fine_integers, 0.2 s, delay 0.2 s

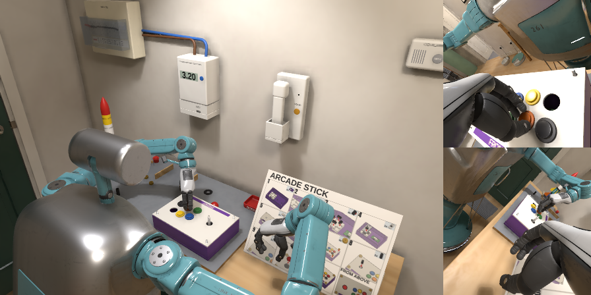R 381 -391 143, 0 0 -100, 6 100 0, 38, tips 16 20 124, 24 73 125, 7 73 125. L 453 -2 100, 1 1 -100, 67 74 1, 14, tips 15 -32 124, 24 -61 125, 6 -62 126. Base. Camera -244 -684 842, 71 53 -46, 59 -81 -1
38090,-39142,14288,-993,-31361,-51,3755,1570,2042,12399,2375,7255,12482,656,7339,12504,45292,-247,9982,11303,29271,120,1431,1507,-3216,12401,2376,-6106,12509,645,-6187,12550,0,0,0

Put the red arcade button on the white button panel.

38079,-39140,14350,-992,-31369,-53,3721,1560,2055,12399,2372,7211,12479,652,7346,12500,42689,2725,12847,8116,30358,-6,1371,1521,-3205,12509,2376,-6106,12609,645,-6066,12545,3,5,1
